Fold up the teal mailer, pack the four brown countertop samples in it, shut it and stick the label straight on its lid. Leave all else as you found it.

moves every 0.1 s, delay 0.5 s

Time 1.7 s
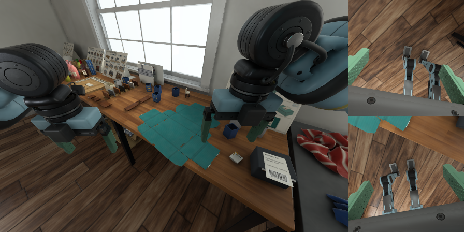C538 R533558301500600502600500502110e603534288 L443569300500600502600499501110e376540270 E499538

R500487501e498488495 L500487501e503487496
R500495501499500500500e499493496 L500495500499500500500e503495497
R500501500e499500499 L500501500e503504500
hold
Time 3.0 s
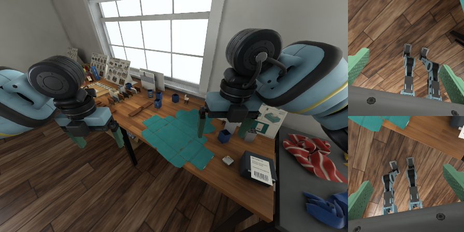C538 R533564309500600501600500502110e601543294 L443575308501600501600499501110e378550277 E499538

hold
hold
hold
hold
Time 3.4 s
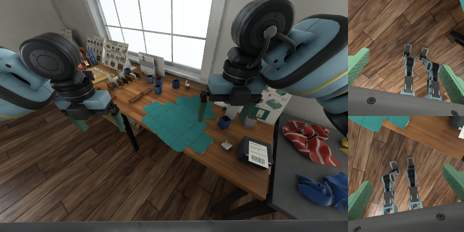C548 R534560311500600501600500501110e601539295 L444571311501600501600499500110e378546280 E500548

hold
hold
B501501499
B502504496
B503508493
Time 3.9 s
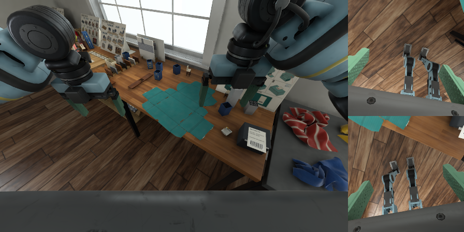C550 R534559311500600501600500501110e601539295 L444570311501600501600499500110e378545280 E500550

B504512490
B505515487
B506517484
B508520481
B509523479
B510525477
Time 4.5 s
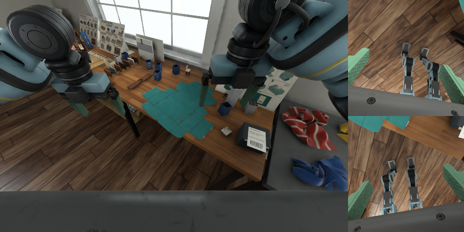C550 R534559311499600501600501501110e601539295 L444570311501600501600499500110e378545281 E500550

B511528475
B511530472
B512532470
B513534469
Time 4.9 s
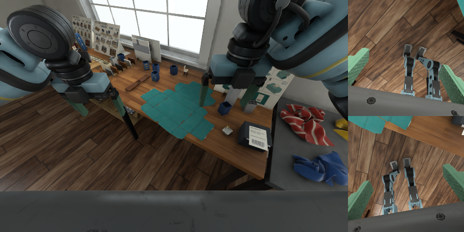C550 R534559311499600501600501501110e600539295 L444570311501600501600499500110e377545282 E500550

B514535468
B514536467
B515537466
R500500500 B515537466
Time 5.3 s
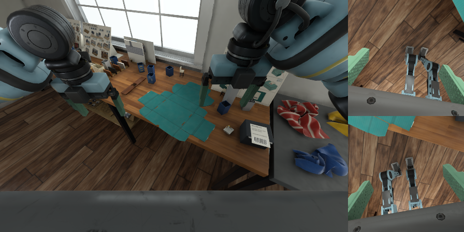C550 R534559311499600501600501501110e601539295 L444570311501600501600499500110e377545282 E500550

B515537465
B515538465
B515538465
B515537466
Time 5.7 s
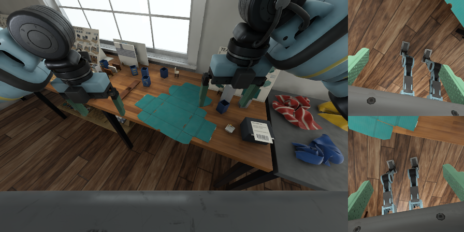C550 R534559311499600501600501501110e600539295 L444570311501600501600499500110e377545283 E500550

B514537467
B514535468
B513534469
B513532470
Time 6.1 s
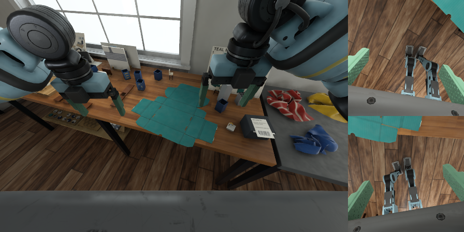C550 R534559311499600501600501501110e600539295 L444570311501600501600499500110e377545283 E500550

B512530472
B511528474
B509526477
B509523479
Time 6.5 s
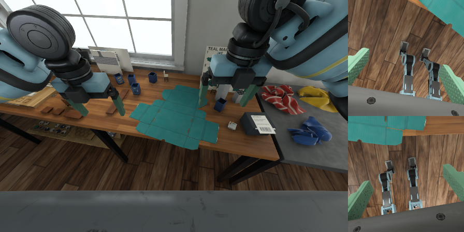C550 R534559311500600501600500501110e601539295 L444570311501600501600499500110e378545283 E500550

B508520481
B506517484
B505514487
B504511490
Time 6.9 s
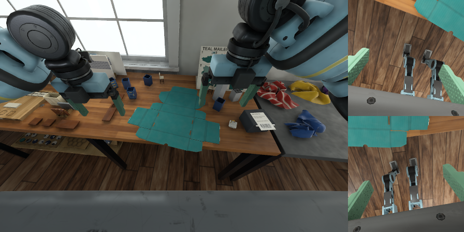C550 R534559311500600501600500501110e601539295 L444570311501600501600499500110e378545282 E500550

B503508493
B502505496
hold
hold
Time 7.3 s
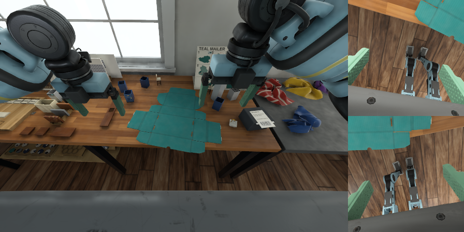C550 R534559311500600501600500501110e601539295 L444570311501600501600499500110e378545281 E500550

hold
hold
R499500500
R497501499499501502500
